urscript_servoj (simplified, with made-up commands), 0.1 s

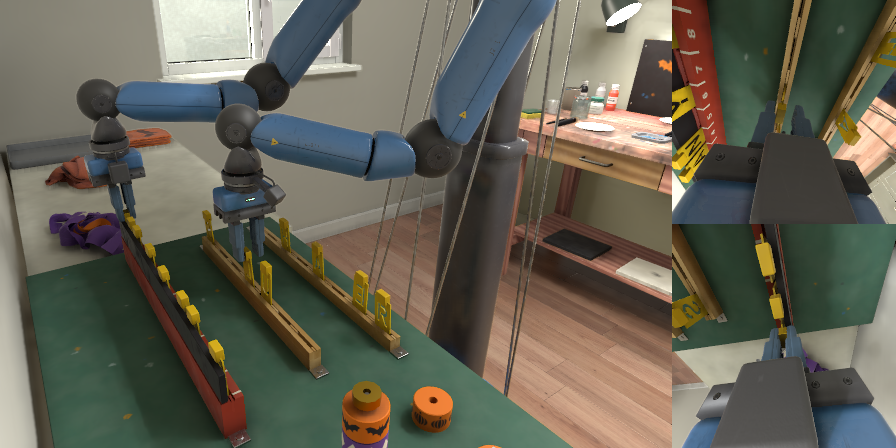R joints 5 34 63 0 -98 -95, 623 -268 122, -3 0 -100, 100 0 -3, 11. L joints -31 17 87 0 -103 -59, 471 -21 102, 1 0 -100, -100 0 -1, 26. Torso joints 812. Base. Camera 773 703 515, -51 -75 -42, -83 56 1
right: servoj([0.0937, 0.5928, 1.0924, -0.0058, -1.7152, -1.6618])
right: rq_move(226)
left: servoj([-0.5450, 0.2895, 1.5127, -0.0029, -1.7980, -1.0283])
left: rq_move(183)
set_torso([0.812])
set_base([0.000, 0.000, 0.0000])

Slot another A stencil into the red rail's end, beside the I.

right: servoj([0.0934, 0.5917, 1.0913, -0.0062, -1.7126, -1.6615])
right: rq_move(177)
left: servoj([-0.5440, 0.2909, 1.5106, -0.0014, -1.7991, -1.0288])
left: rq_move(255)
